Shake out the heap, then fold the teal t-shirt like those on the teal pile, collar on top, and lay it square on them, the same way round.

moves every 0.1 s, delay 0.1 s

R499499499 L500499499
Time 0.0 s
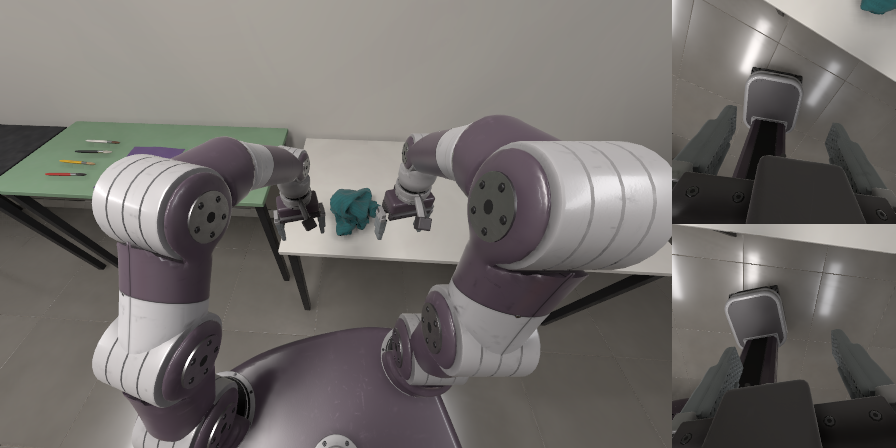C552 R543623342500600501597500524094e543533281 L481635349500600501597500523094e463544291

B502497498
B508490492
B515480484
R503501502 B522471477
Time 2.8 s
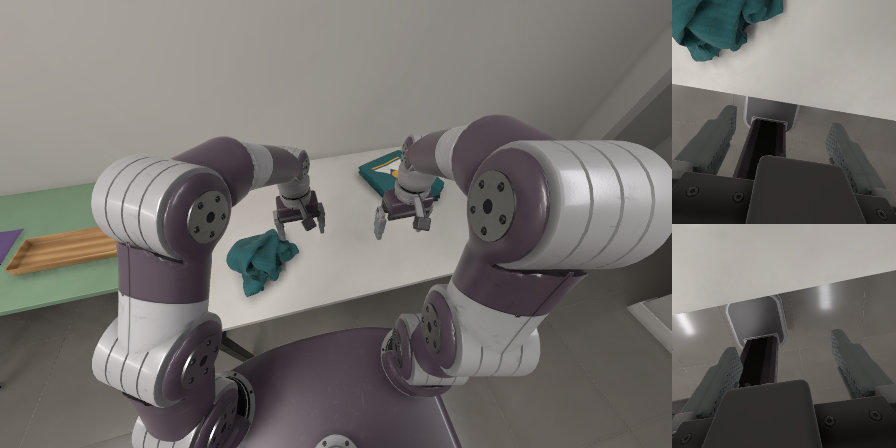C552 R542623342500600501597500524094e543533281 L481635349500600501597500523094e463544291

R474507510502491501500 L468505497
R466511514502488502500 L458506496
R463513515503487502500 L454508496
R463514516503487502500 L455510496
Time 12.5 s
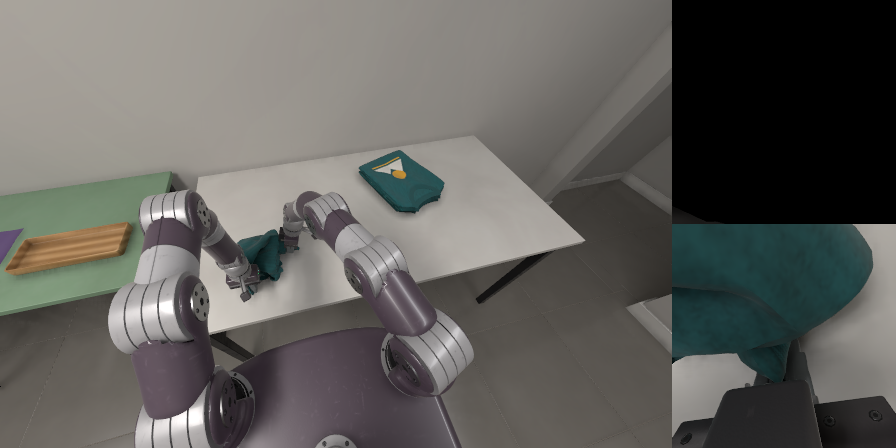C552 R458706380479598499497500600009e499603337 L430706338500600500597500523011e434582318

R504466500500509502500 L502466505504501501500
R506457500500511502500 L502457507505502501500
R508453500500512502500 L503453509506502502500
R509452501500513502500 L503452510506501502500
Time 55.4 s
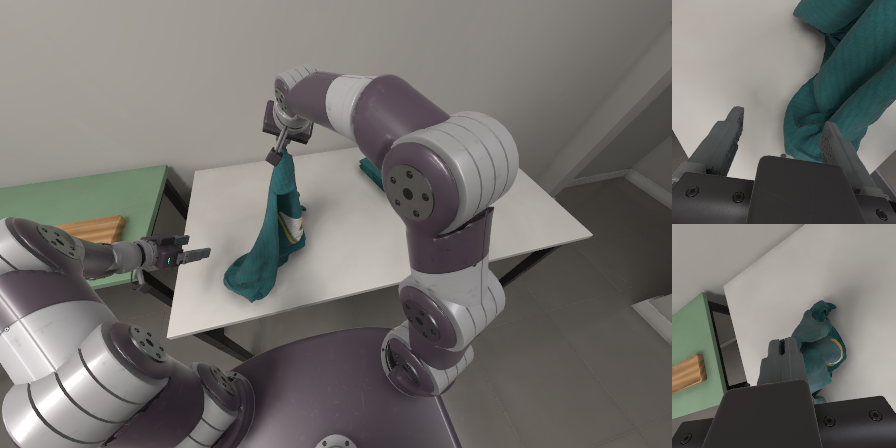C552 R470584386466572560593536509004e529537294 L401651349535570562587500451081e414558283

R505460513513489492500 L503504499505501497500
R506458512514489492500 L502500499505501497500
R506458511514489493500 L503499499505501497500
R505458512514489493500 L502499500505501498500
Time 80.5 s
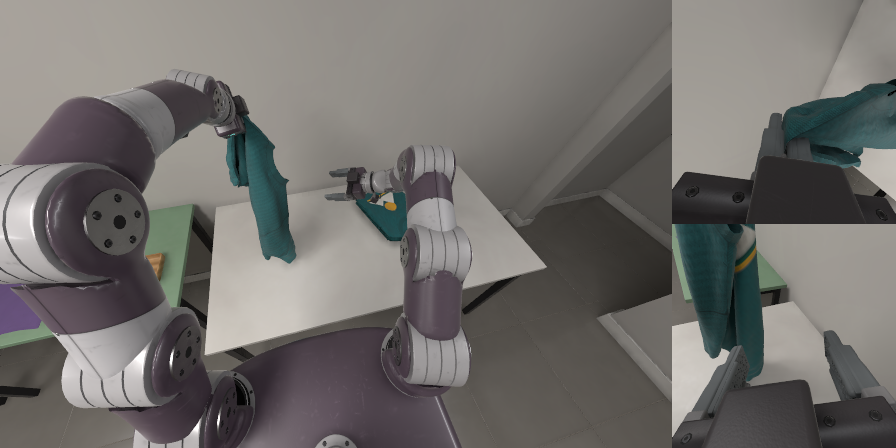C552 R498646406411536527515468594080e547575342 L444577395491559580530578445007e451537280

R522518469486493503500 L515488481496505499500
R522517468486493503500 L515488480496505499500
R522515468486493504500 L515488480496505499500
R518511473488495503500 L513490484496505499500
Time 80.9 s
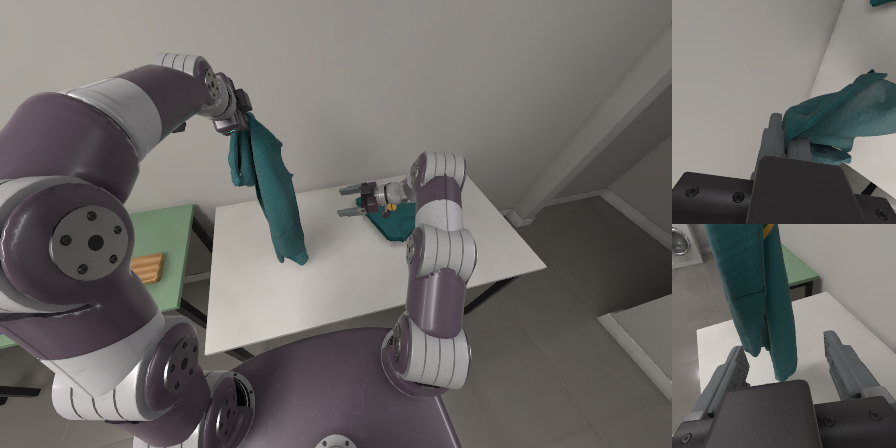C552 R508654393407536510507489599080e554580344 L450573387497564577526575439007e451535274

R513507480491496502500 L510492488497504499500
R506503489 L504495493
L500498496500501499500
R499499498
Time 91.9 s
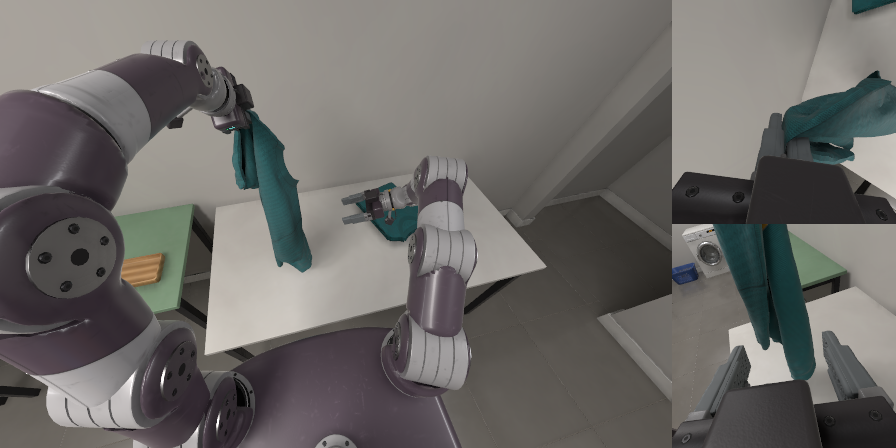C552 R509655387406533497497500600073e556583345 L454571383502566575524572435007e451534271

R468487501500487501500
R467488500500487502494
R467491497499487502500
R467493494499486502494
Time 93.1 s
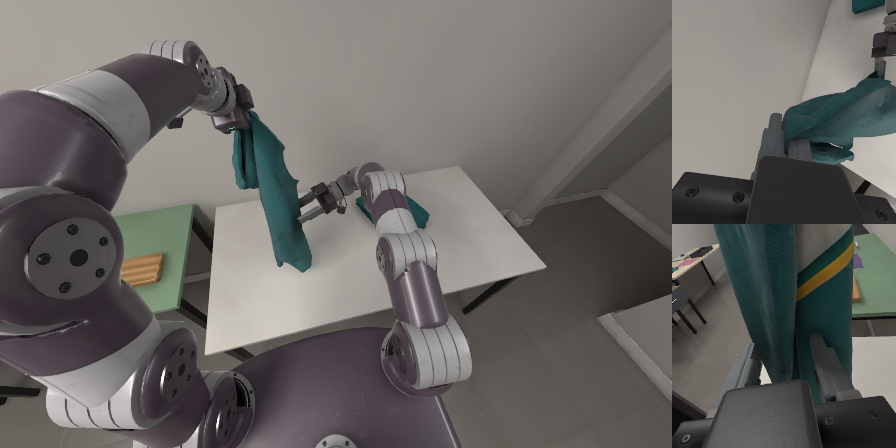C552 R470652379415528456454501589053e530596350 L454571383502566575524572435007e452534270

R493503493500499500500
R498501496500499500497
R500499498500500500496
hold
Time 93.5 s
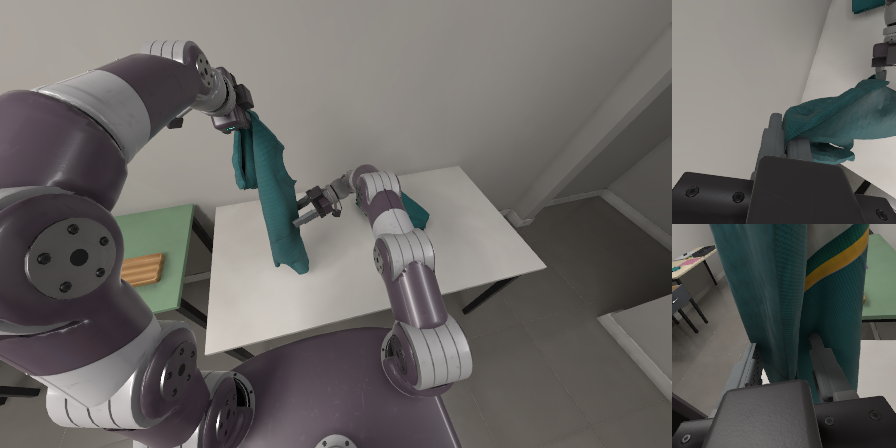C552 R467654377415527455453500588049e528597349 L454571383502566575524572435007e452534270

R500499499500500500503
hold
hold
hold
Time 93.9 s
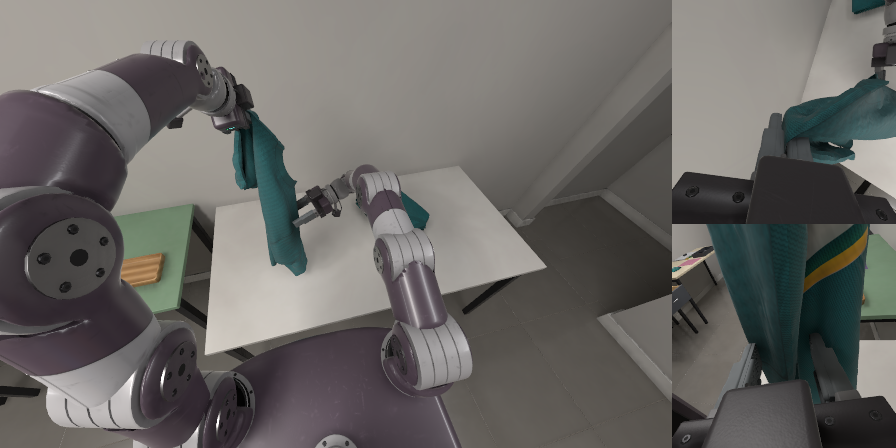C552 R467654377415527455453500588052e528597349 L454571383502566575524572435007e452534270

hold
R501499498
hold
hold
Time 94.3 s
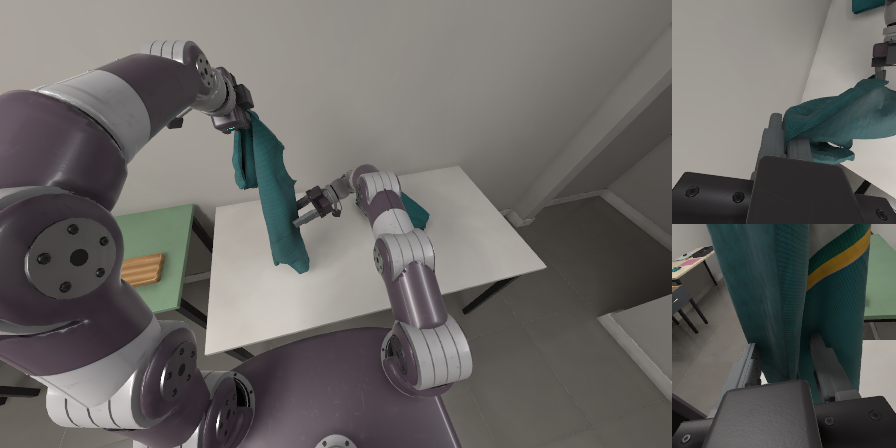C552 R467654377415527455453500588052e528597349 L454571383502566575524572435007e452534270

R501499499
hold
hold
R500499498
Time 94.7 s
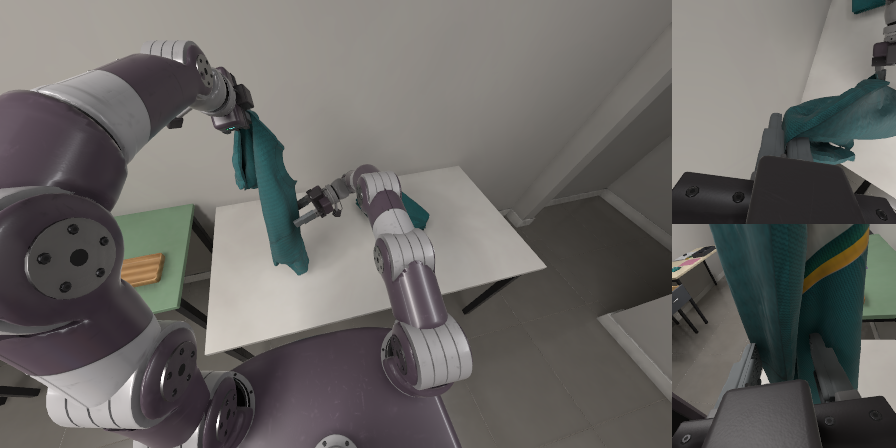C552 R467654377415527455453500588052e528597349 L454571383502566575524572435007e452534270

hold
hold
hold
hold
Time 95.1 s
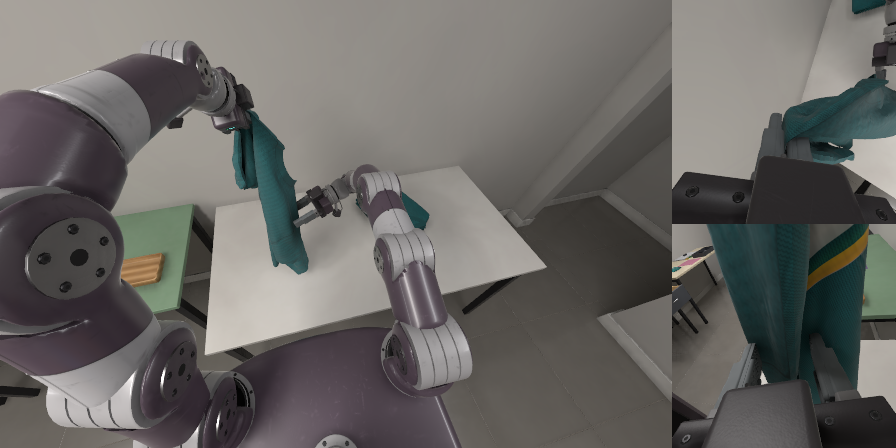C552 R467654377415527455453500588052e528597349 L454571383502566575524572435007e452534270

hold
hold
hold
hold
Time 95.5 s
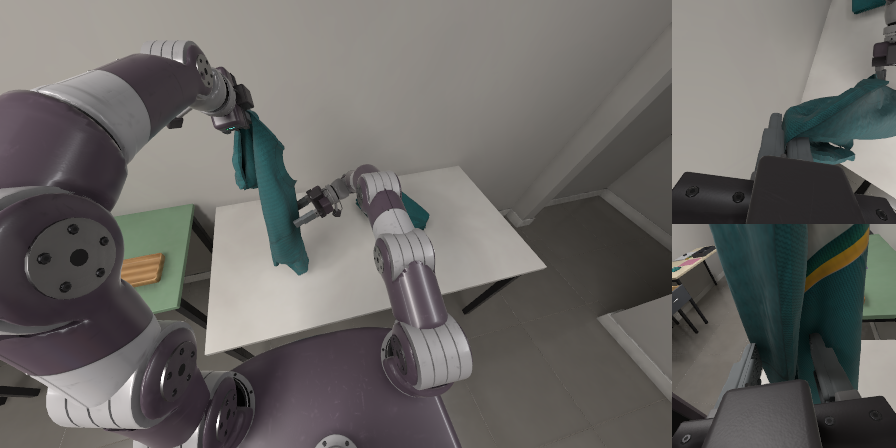C552 R467654377415527455453500588052e528597349 L454571383502566575524572435007e452534270

hold
hold
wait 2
R499499498500500500486
R498499498500500500490
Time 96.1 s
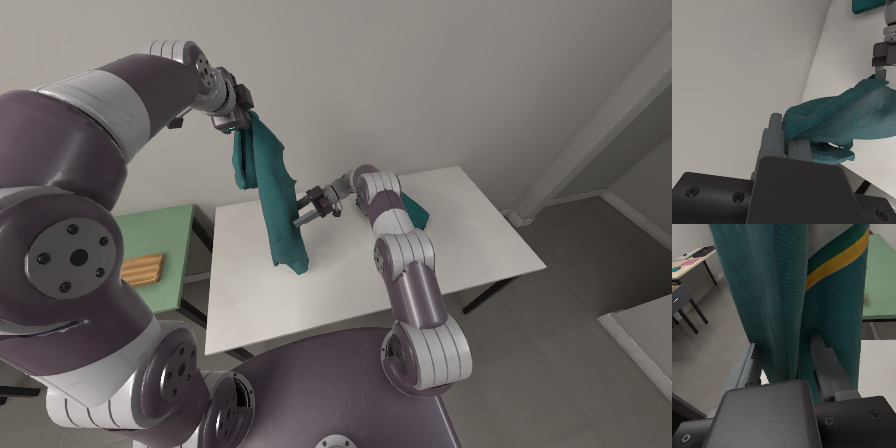C552 R467654377415527455453500588049e528597349 L454571383502566575524572435007e452534270

R498500497500500500490
R498500497501500500490
R497500497501500500490
R498500497500500500490
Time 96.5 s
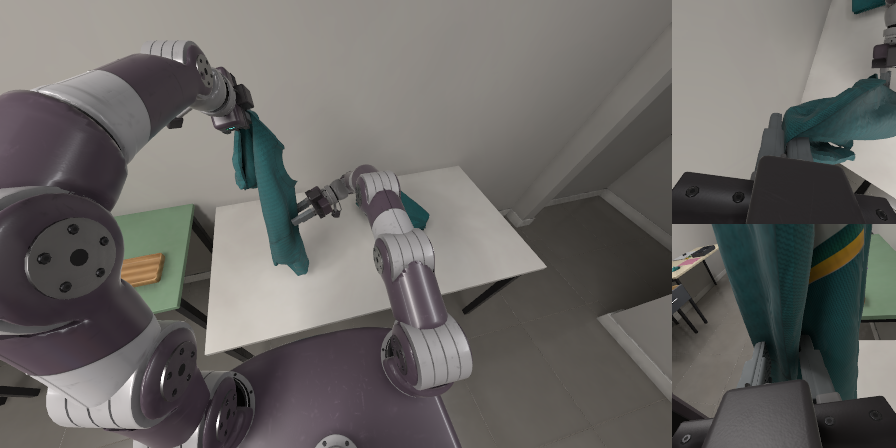C552 R466654377415528455453500588029e527597349 L454571383502566575524572435007e452534270

R499499498500500500490
R500499498
R500499498500500500490
R500499498500500500495
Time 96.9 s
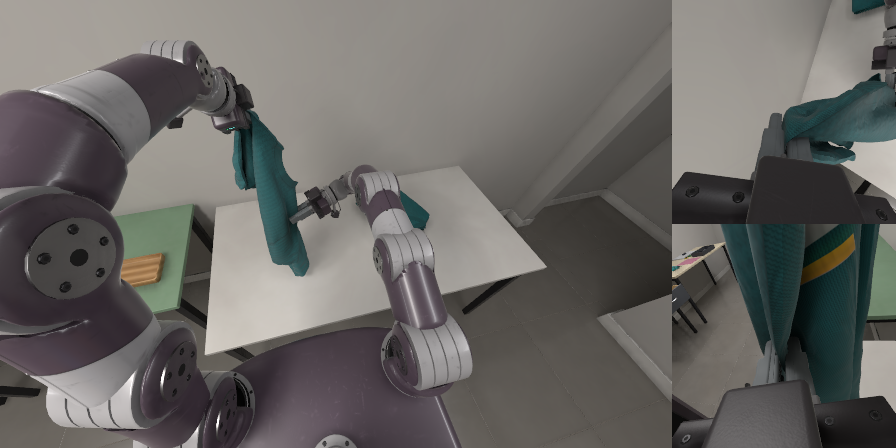C552 R466654376415528455453500588010e527597349 L454571383502566575524572435007e452534270

R500499499500500500495
hold
hold
hold
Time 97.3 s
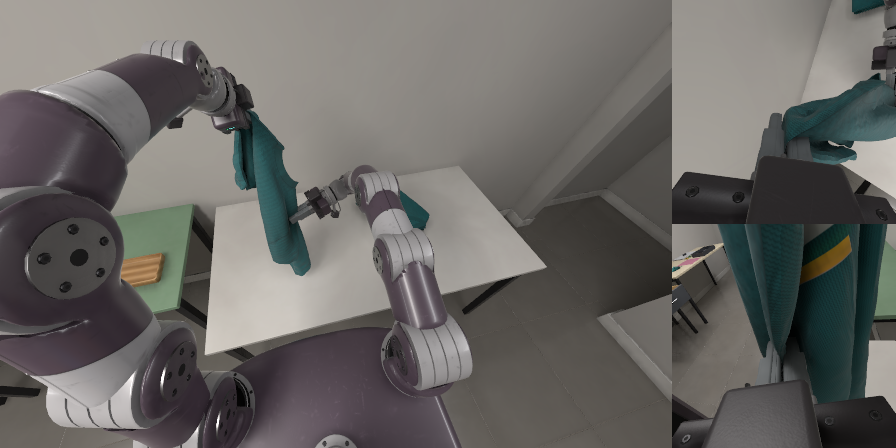C552 R466654377415527455453500588007e527597349 L454571383502566575524572435007e452534270

hold
hold
hold
hold
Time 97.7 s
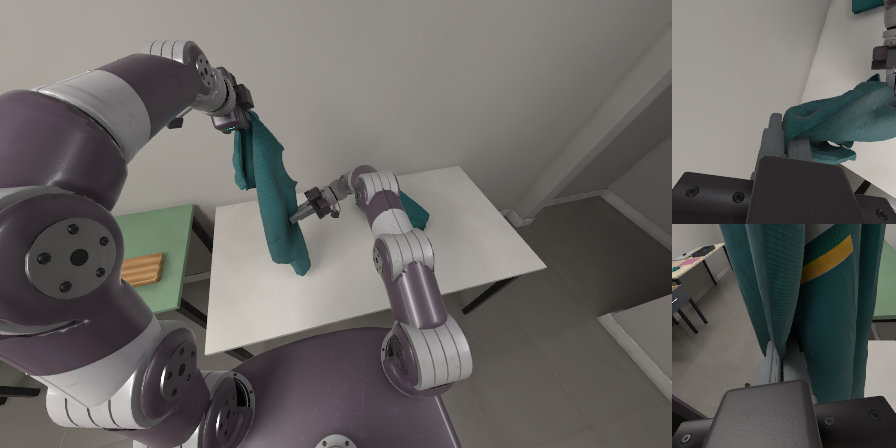C552 R466654377415527455453500588007e527597349 L454571383502566575524572435007e452534270

hold
hold
hold
hold
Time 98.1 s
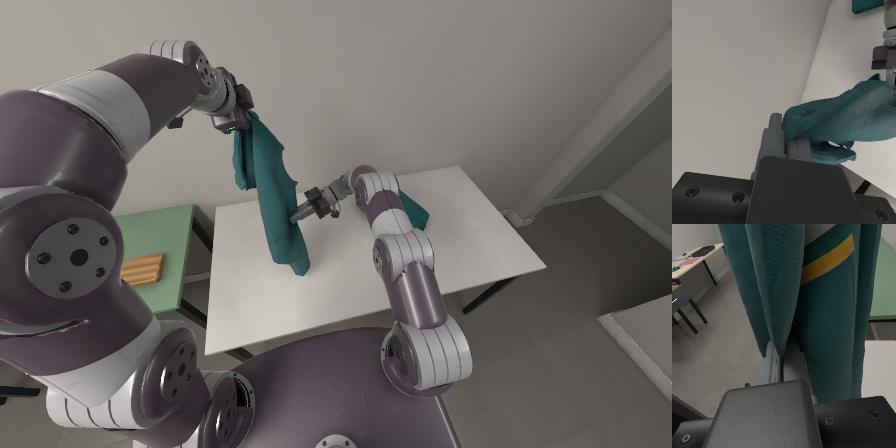C552 R466654377415527455453500588007e527597349 L454571383502566575524572435007e452534270

hold
hold
hold
hold
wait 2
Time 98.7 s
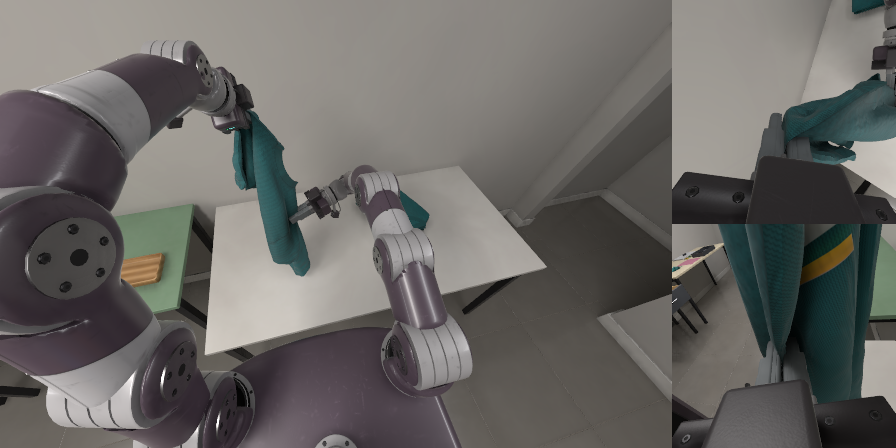C552 R466654377415527455453500588007e527597349 L454571383502566575524572435007e452534270

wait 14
R498495504504502501500
R494491511508505503500 L499499498
R491486518512507504500 L498499498
R489482522514509504500 L498499498500500501500
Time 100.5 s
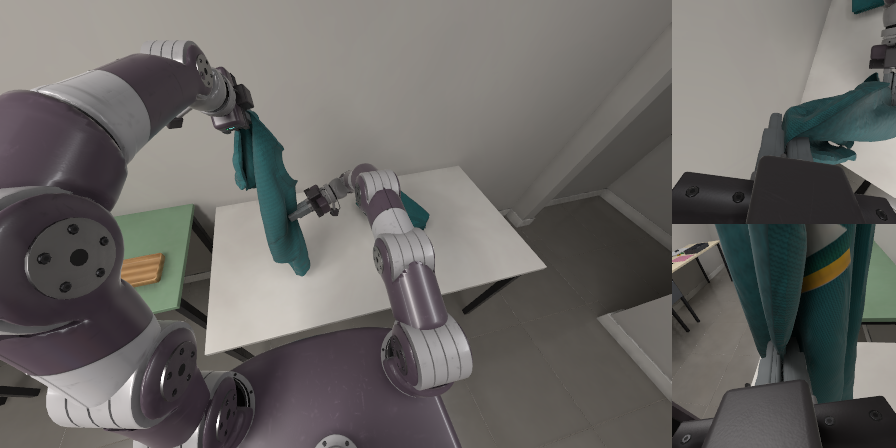C552 R464653379413528459456495590007e527595348 L453571383502566575524572435007e452534270

R489479525515510504500 L498499497
R490479526516511505500 L498499497
R492478527516511504500 L497499498
R493477526515511503500 L497499498500501501500
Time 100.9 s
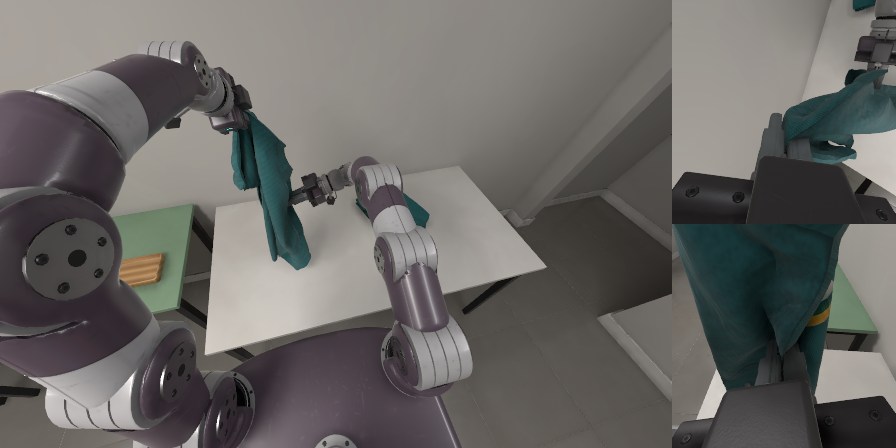C552 R460645390407529477469473591007e527589347 L453571383501566575524572435007e452534270

R495476526515510503500 L497499498
R496476525515510502500 L497499498500500501500
R498476524514511502500 L497499498
R499475523514511502500 L497499497
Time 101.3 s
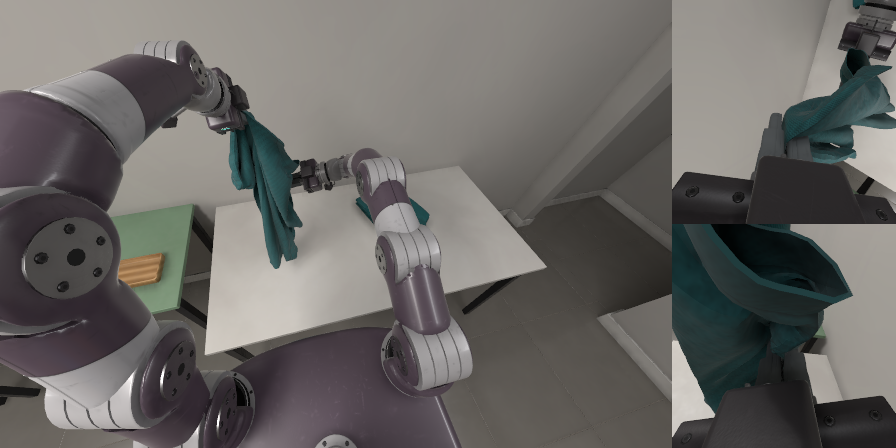C552 R457635401404528498484452586007e527584345 L451571383501567575522573435007e451534270

R500475523514511501500 L497499497500500501500
R501474523513511500500 L497499497
R503474522512511500500 L497499498
R505474521512511500500 L497499498501499501500
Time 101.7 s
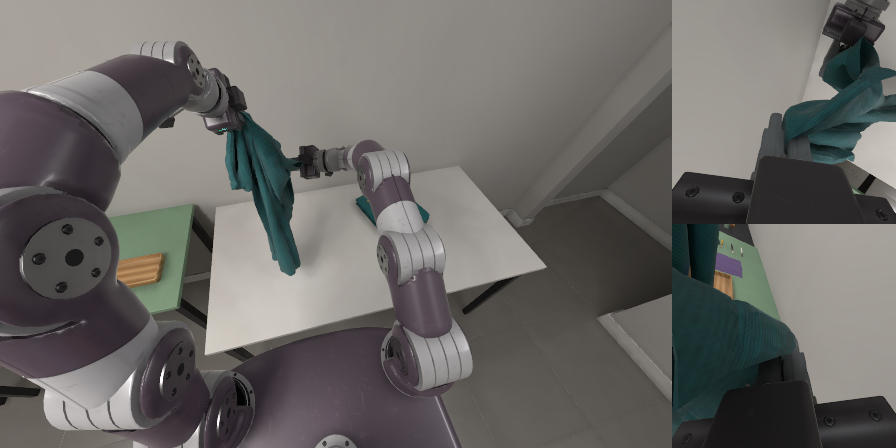C552 R457625412405525518498436577007e527578342 L450571383500567574522573435007e451534270

R506475520512512499500 L497499498
R507474519511512499500 L497499498500500501500
R508475517510511498500 L497499497
R509475517510511498500 L497499497500500501500
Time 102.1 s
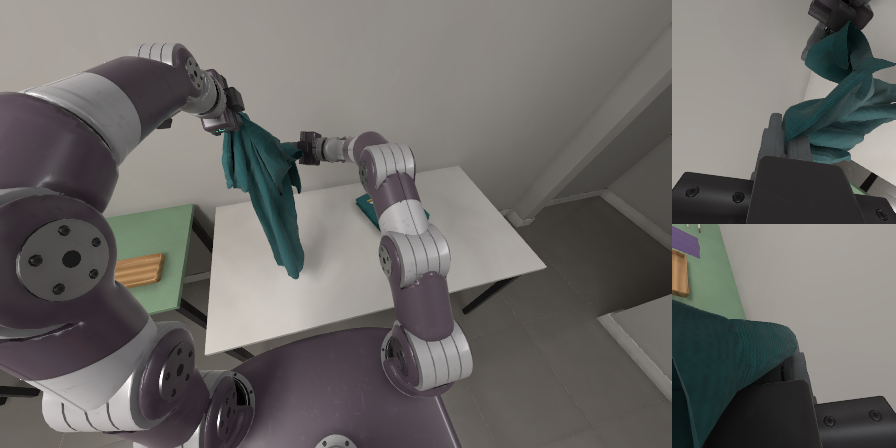C552 R460615421409521537509424564007e527572339 L448571383499566575521573435007e451534270

R510475516510511498500 L496499498
R512476514509511497500 L496499498
R513477513508511497500 L497500498500500501500
R514476512508511497500 L497500497
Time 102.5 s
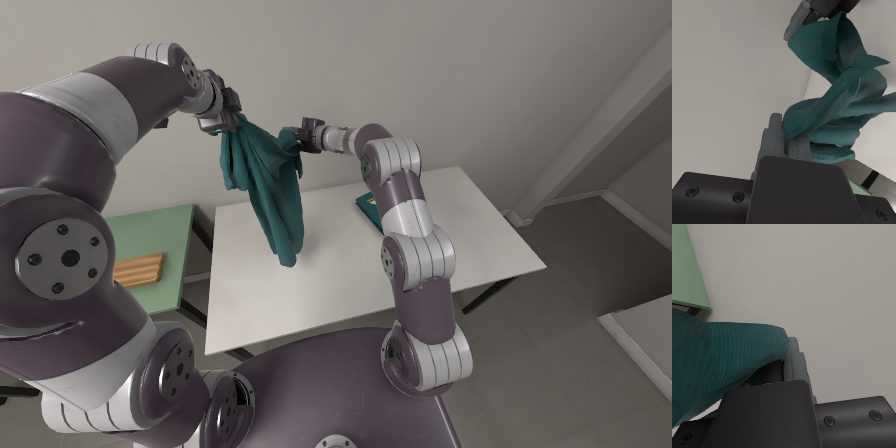C552 R464605428417518553515415551007e527567336 L447571382498567575521573435007e451534270

R514477511507511497500 L496499497
R515478510506511496500 L496499497500499501500
R516479508505511496500e500486493 L496499498e500501502
R516479507505511496500 L497499498
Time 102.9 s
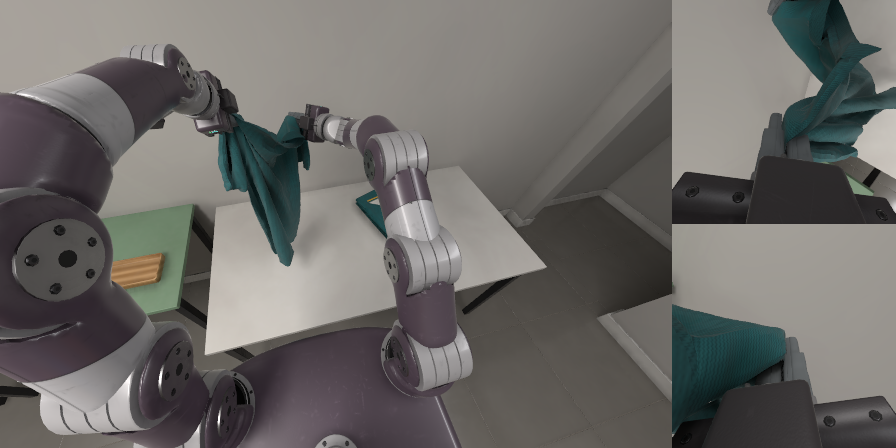C552 R470596434427516567517410540007e528562332 L445571382497567575520573435007e450534269

R516482505504510496500 L497499498
R517480504504510496500 L496500497500500501500
R518482503503510495500 L496500497
R518482501503510495500 L496499497
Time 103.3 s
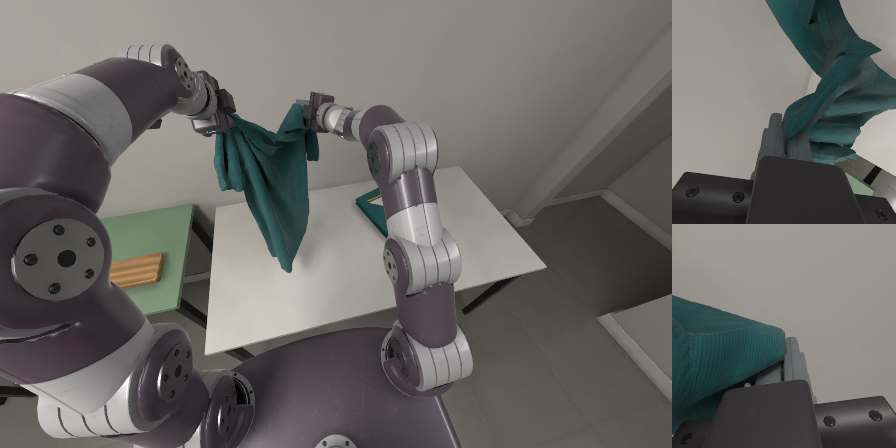C552 R477588437439515578517407532007e529556328 L443572382496567574520574435007e450534269

R517484500502510495500 L496499497500499501500
R517486499501509495500 L496499497
R517486498500508495500 L496500498
R517487496500508495500 L495500498500500501500
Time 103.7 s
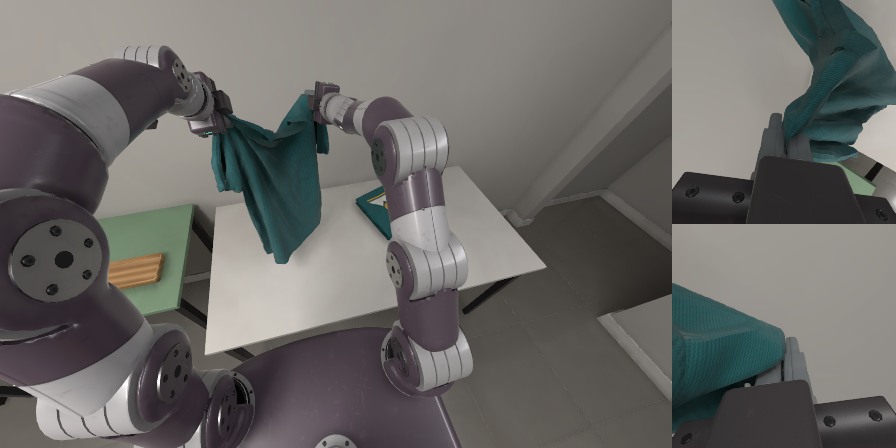C552 R484581438451517586514405527007e529552324 L442572381495567574519574435007e450534269

R517488495499508496500 L495500498
R516490493499508496500 L496499497
R516491492498507495500 L496499497500499501500
R516491491497507495500 L495499497
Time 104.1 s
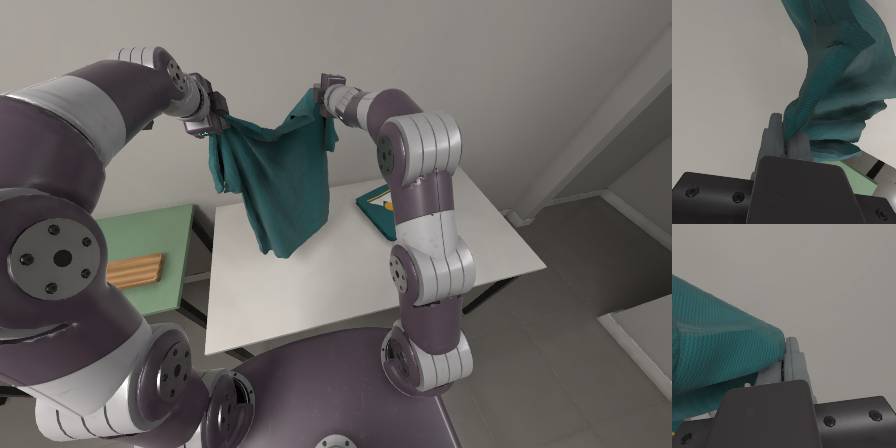C552 R491577436462521590511404527007e531548319 L440572381494567574519574435007e450534269

R515492491497506495500 L495499497
R514493489497505495500 L495499497500499501500
R513494488496505495500e503501487 L495500497e500500502
R512495486495505496500e502505487 L496500497e500500502
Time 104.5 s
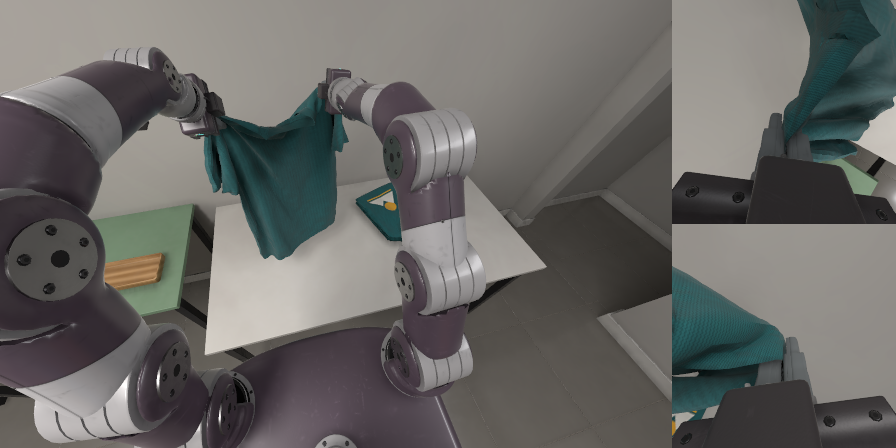C552 R497574433472527592506405530007e532545314 L437572381492567574518574435007e449534269

R511496484495504496500 L495500497500500501500
R511496484495503496500 L495499497
R510497484494503496500 L495499497500499501500
R509498483493502496500 L495499498
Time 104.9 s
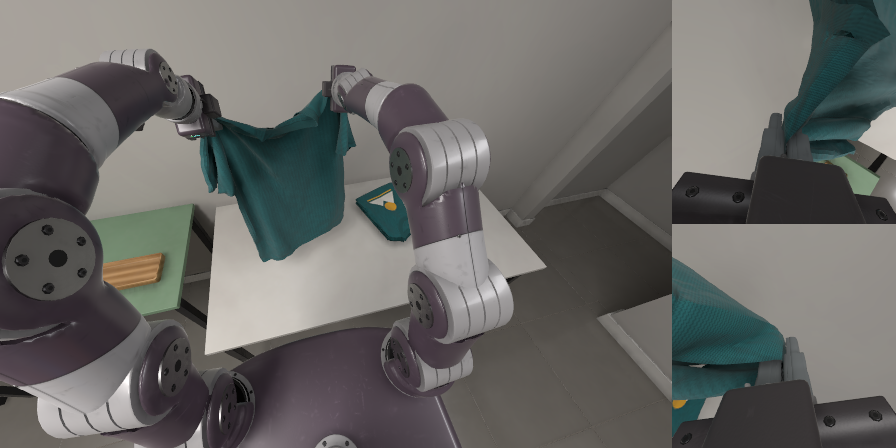C552 R502573427479535591503407536007e533545308 L435573380491567574518574435007e449534269

R507499481493501496500 L494499498
R506499480493500496500 L494500497500499501500
R505499479493500497500 L495499496
R505499478493499497500 L495499497
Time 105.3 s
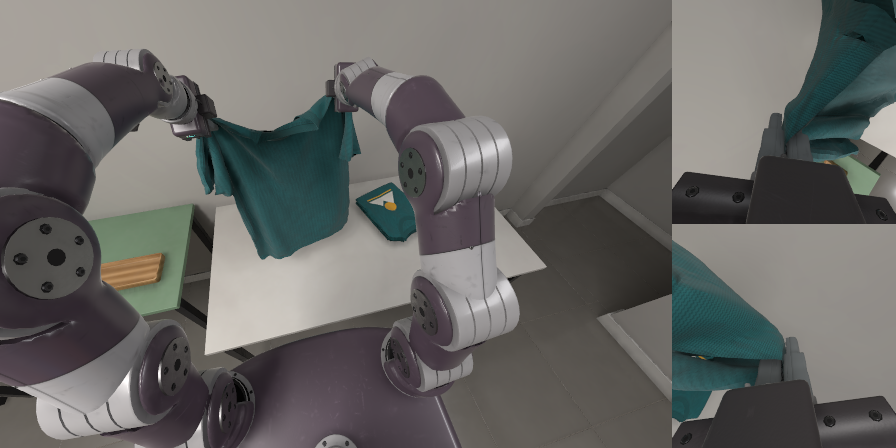C552 R505572420483545588498411545007e534541302 L433573380490567573518574435007e449534268

R503499477493499497500 L495500497500499501500
R502500477492498497500 L495500497
R500500476492497498500 L494499497
R499501475492496498500 L494500497500499501500
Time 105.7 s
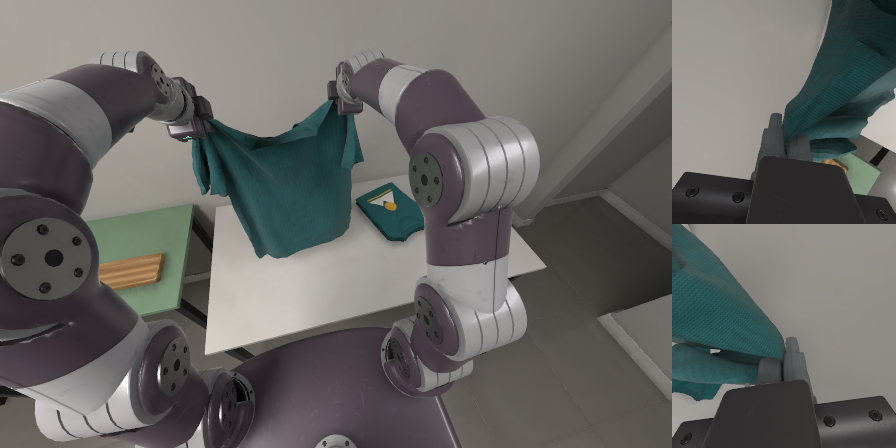C552 R507573411484554582494416554007e536538297 L431573379488567573518574435007e449534268

R498500474492496498500 L494500497
R498500474493495498500 L495499497
R498499478494495499500 L495499497
R498500484495497500500 L497499497500499501500
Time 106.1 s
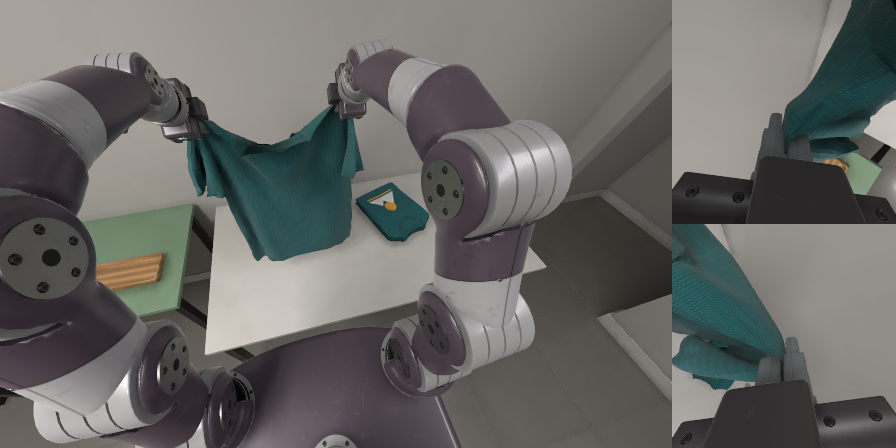C552 R506573401481563575488423562007e537536291 L428573379487567573518574435007e448534268

R499499491497498500500
hold
hold
hold
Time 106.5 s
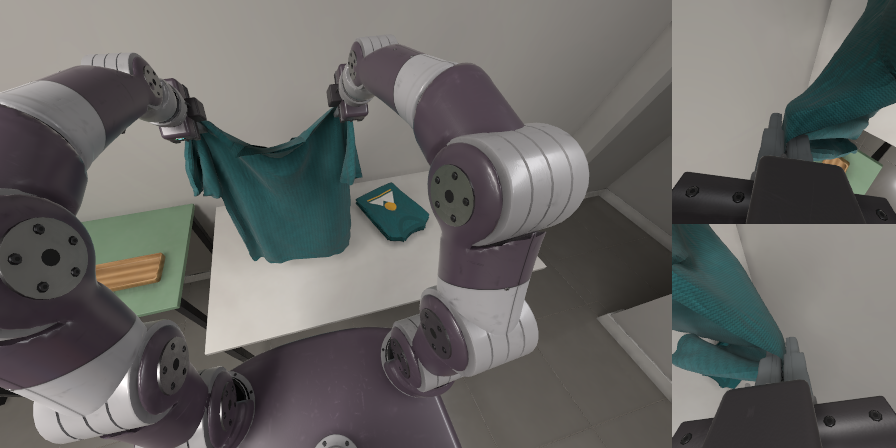C552 R506573397478567571486426565007e538536290 L427573379486567573518574435007e448534268

L500499498
R501498498 L499499497
R503499498 L498499497
R505499499 L497499497
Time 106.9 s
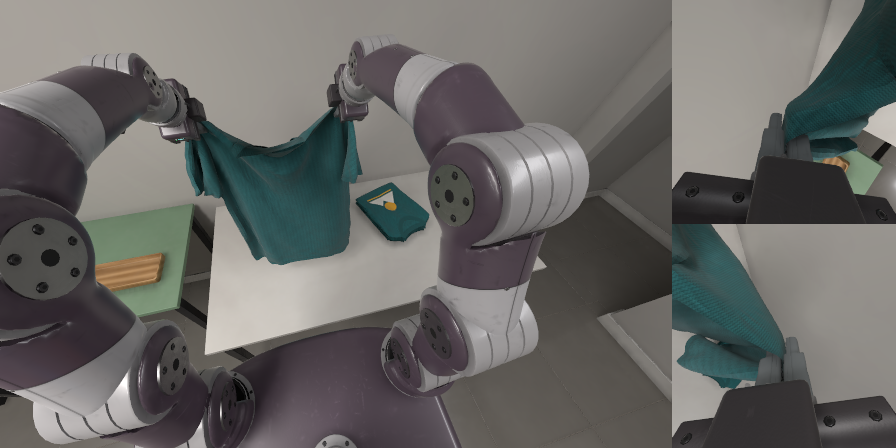C552 R506573397478567571486426565007e538536290 L427573378486567573518574435007e448534268

R506499500501501499500 L496499497
R506498500 L495498497500500501500
R506498500 L494498496
R507499499500500499500 L495498496
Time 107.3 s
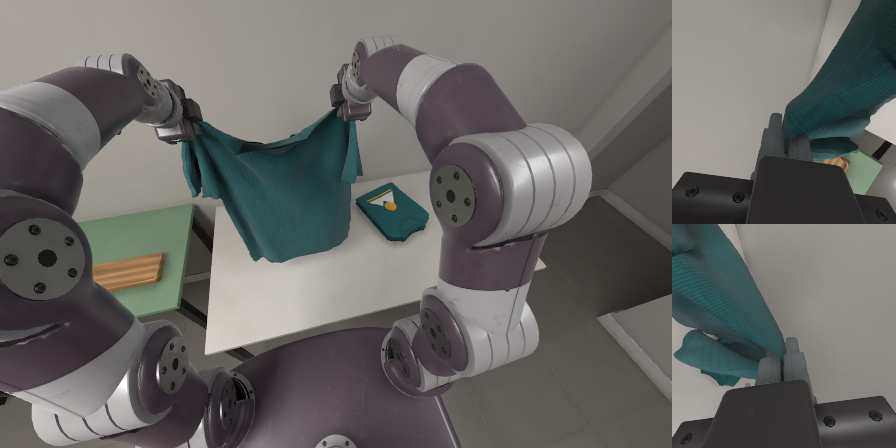C552 R508573397480567572486425565007e538536289 L425573378485567573517574435007e448533268

R507499499 L495499496500500501500
R506498499500501499500 L495499497
R506498500 L495499497
R507499500 L495498496
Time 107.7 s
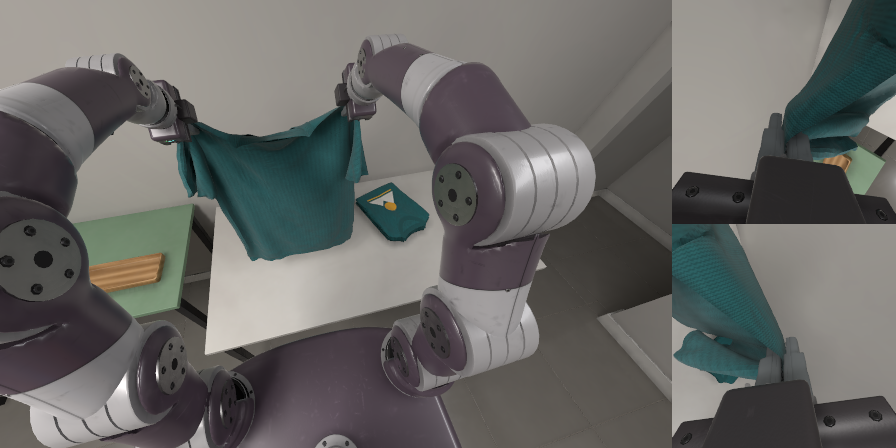C552 R510573398481567572485426565007e539536289 L423573377485567573517574435007e447533267

R507499500500500499500 L495498496500499501500
R507498499 L495498496
R506498499501501499500 L495499497
R506498500 L495499497500500501500
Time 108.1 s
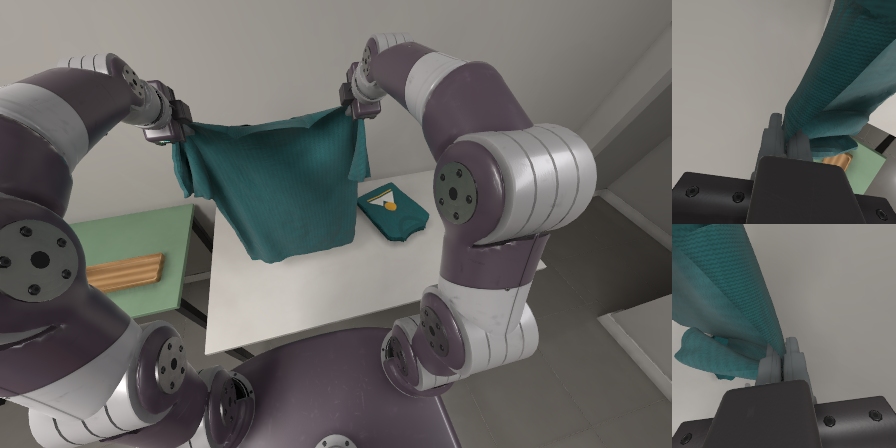C552 R513573398482567572484426565007e539536289 L420573376484567572517574435007e447533267

R506499500 L495499497
R505499499 L496498497
R503499499
hold
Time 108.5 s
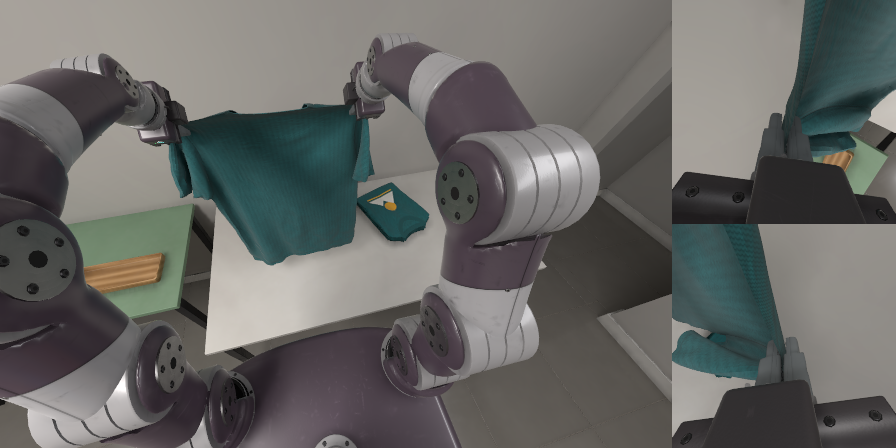C552 R515573399482567572485425565007e540536289 L418573375483567572516574435007e447533267

hold
L500499498
R501499498
hold
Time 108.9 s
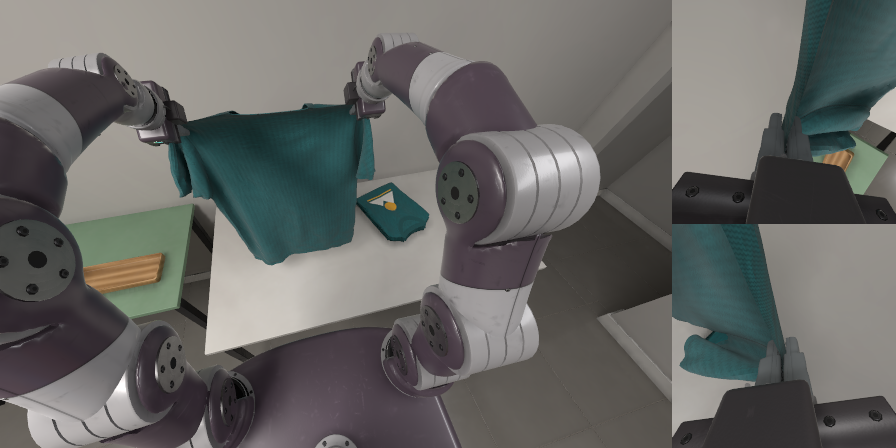C552 R515573399482567572485425565007e540536289 L418573375483567572516574435007e447533267

hold
hold
hold
hold
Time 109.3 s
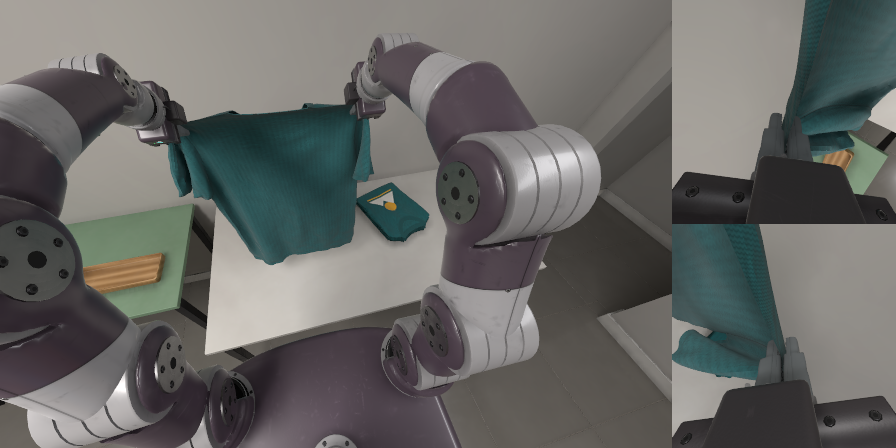C552 R515573399482567572485425565007e540536289 L418573375483567572516574435007e447533267

hold
hold
hold
hold
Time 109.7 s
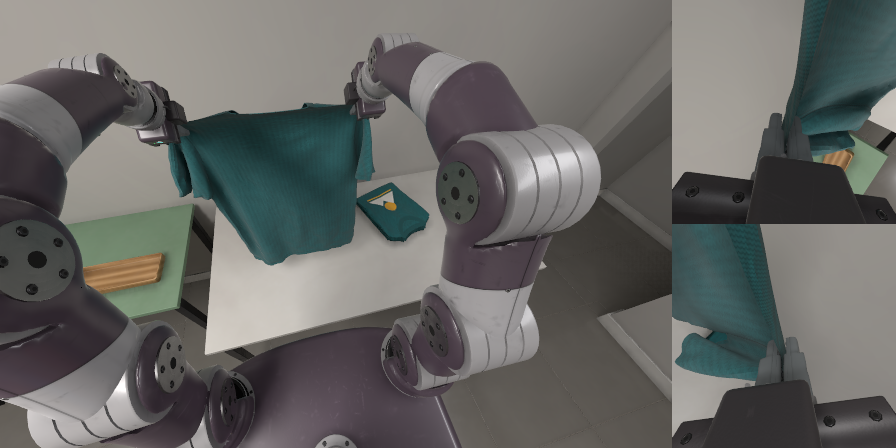C552 R515573399482567572485425565007e540536289 L418573375483567572516574435007e447533267

hold
hold
hold
hold
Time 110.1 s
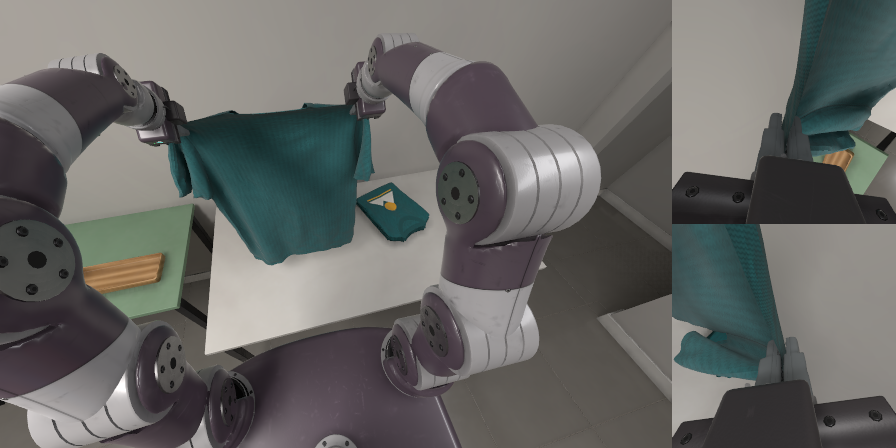C552 R515573399482567572485425565007e540536289 L418573375483567572516574435007e447533267

hold
hold
hold
hold
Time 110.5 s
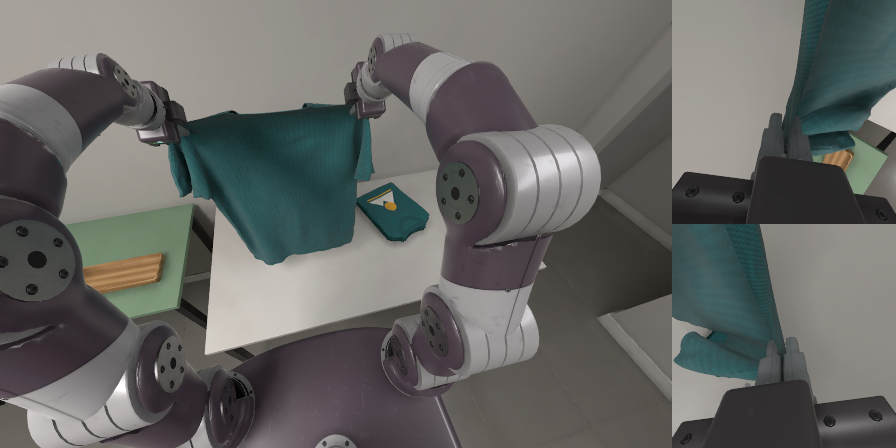C552 R515573399482567572485425565007e540536289 L418573375483567572516574435007e447533267

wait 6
R498499498500500499500 L504499499
R495496499 L506496502500499501500
R492479513 L501479516
R491465527 L495465528
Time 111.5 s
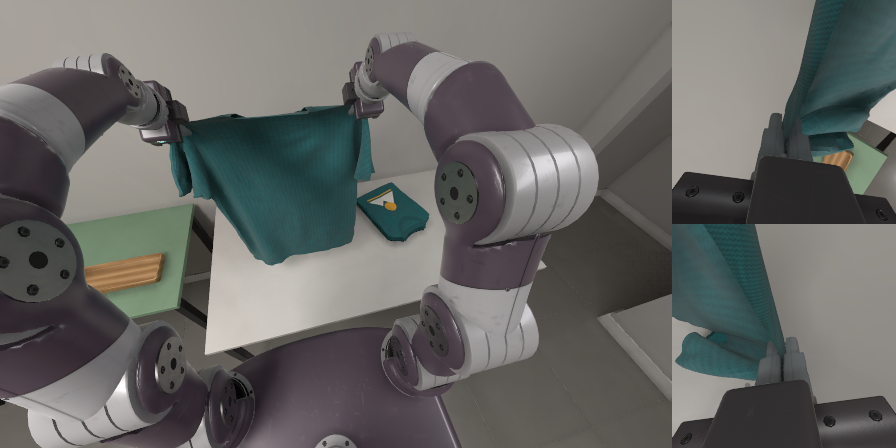C552 R514572399483567572484426565007e539536290 L419573376482567572516574435007e447533267

R494475523 L495474523
R498496508 L498496507
R505532479 L505533479
R511562454 L511563455
